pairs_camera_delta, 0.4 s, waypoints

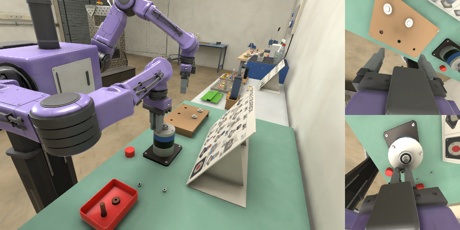R -61 45 673, -7 88 46, 82 31 -48, 15. L 61 -139 904, -7 88 46, -17 45 -88, 94. Base. Camera 488, 7 -88 -46

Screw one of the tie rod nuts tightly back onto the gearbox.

R: position x=+0 y=-5 z=-3 rotation rx=+0.2 ry=-2.9 rz=-1.5 | L: position x=+1 y=+0 z=+0 rotation rx=-0.1 ry=+0.2 rz=-0.2 | base forward=+0 left=+0 turn_left=+0.0
